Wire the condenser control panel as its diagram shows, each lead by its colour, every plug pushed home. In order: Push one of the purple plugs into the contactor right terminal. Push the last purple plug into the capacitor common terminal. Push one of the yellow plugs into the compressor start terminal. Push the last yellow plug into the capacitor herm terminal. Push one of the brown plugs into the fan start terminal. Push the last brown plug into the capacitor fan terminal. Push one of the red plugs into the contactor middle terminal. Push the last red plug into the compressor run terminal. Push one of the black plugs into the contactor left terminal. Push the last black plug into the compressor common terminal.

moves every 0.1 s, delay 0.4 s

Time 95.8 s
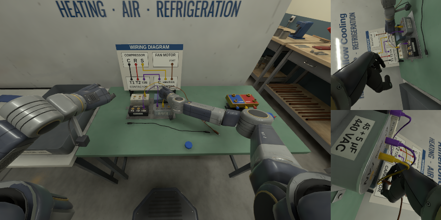C548 R505619398531542585407494537001t518534607i519556609m507544565r490543557l478541552e581583308 L433578334456564563421505439015t517474607i517432608m506456574r490460565l479462559e374575249

Ri501492496l500500499
Rt501509496i502490495
R501502498t503518490i504483488m500499501r500500501l500500501
R501503498501500501500t504527481i506476479r500500501
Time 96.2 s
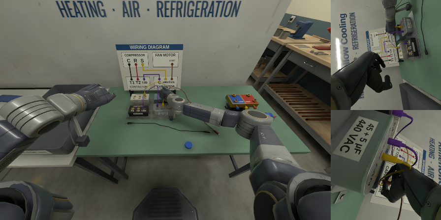C548 R505620398531542585407494537001t517534606i519556609m507545565r490542558l478541552e581584307 L433578334456564563421505439015t517474607i517432608m506456574r490460565l479462559e374575249

R502506498501500502500t505530478i507473476m499500500r499500500l501500500
R501508498501500502500m500501499
R501510497501500502500i507472475m500501498r500501498
R501512498
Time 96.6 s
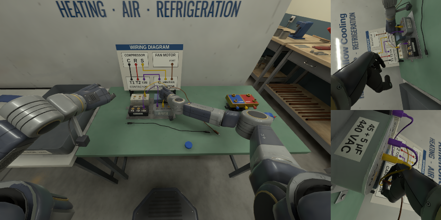C548 R505620398531542585407494537000t517534606i519555609m507544564r490542557l478541552e581584307 L433578334456564563421505439015t517474607i517432608m506456574r490460565l479462559e374575249

R501514498501500501500l500501499e498509497
R501514498e498509496
R501515498500500501500
hold
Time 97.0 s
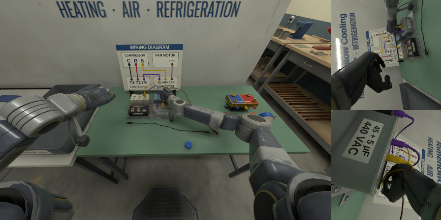C548 R506622398530542586407491536000t516537606i518557609m507545563r490543557l479541552e581587306 L433578334456564563421505439015t517474607i517432608m506456574r490460565l479462559e374575250

R500508499499500498500
R498501500498501495500
R498499500
R499499500500500498500
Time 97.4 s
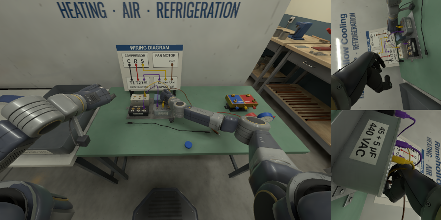C547 R506624398529541587407489536000t514538605i518558609m507545563r490543556l478542551e581590306 L433578335456564563421506439015t517474607i517432608m506456574r490460565l479462559e374576251

hold
hold
R500500499
R501499499500500500500t506524482i507472478
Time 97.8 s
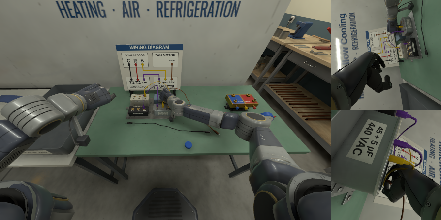C548 R506623398531542585407494537000t515537606i518558609m507545563r490543556l478542551e580586307 L433578335456564563421505439015t517474607i517432608m506456574r490460565l479462559e374575250

Rt505521486i505475482m500500499r500501499l500500499
R501498499t505517489i505478486m500501498r500501498
R501497499t504513493i504482490m500501498l500501499
R501496500t503509495i503487493m500501498r499501498l500501499
Rt502505497i502491495
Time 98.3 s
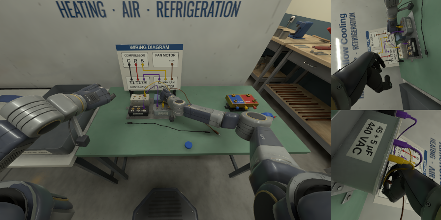C548 R506623397530543585407494536000t515537606i518558609m507545563r490543556l478542551e581585307 L433578334456564563421505439015t517474607i517432608m506456574r490460565l479462559e374575249

R502497499t502505497i502492496m500499501r499500500l500499500
Rt501505498m500499502r500499501l501499502
Rt501504498i501493496m500499503r500499502l501499502
Ri501494496m500499503 L503500499t500502500i500499500
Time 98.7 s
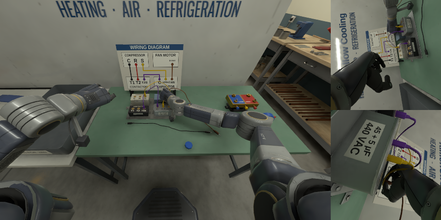C548 R506623397530543585407494536001t516536607i518556609m507546560r490544554l478543549e581585307 L433578334456564563421505439015t517474607i517432608m506456574r490460565l479462559e374575249

R502497497t500501499i500498498m500499504r500498502l500499501 L511505500498501497500
R501497495t500496500i499506498m500498507r500498506l501498505 L520511501496502494500i500499500
R498496489t500491501i498511498m500499509r501497506l501497506 L529515505494503492500
R495495482t500491500i498511498m500499507r500499507l501498506 L537519507492504490500
